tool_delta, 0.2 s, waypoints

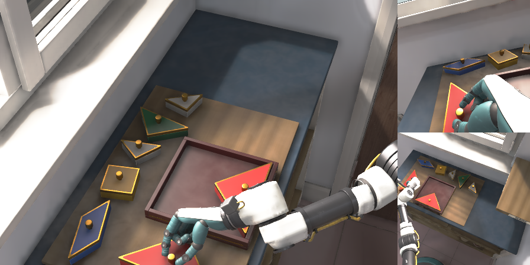R -53 1022 633, -50 67 -55, -74 0 67, 12, tips 15 26 125, 15 63 126, 6 43 74, -10 40 66, -21 39 60. Base. Camera 1084, 0 72 69, 100 0 0

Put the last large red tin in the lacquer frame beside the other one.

R499500502500500500492t500505500i501493500m500500500r500500500l500500500 B500500500
